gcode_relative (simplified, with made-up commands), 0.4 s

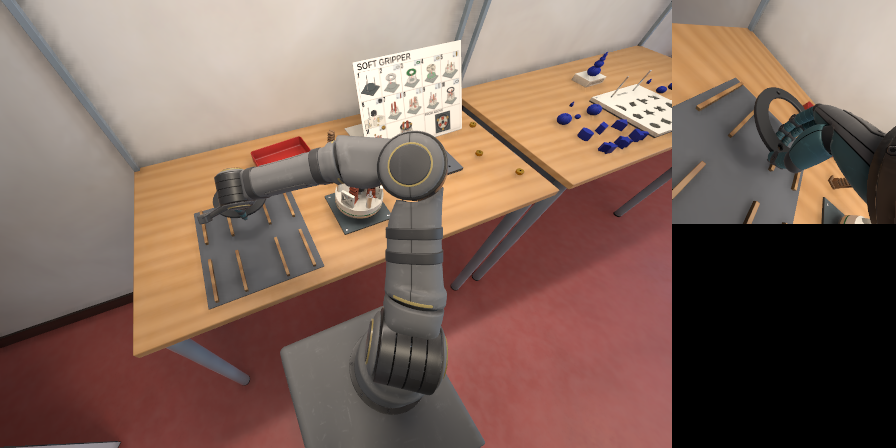R 512 180 106, 2 1 -100, 100 0 2, 15, tips 13 25 104, 20 53 105, 6 53 105. Base. Camera 8 131 662, 55 -23 -80, -38 -93 0

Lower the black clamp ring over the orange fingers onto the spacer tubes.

G91 G1 X-18.9 Y-82.6 Z35.6 A0.0 B-0.8 C0.5 S0.9
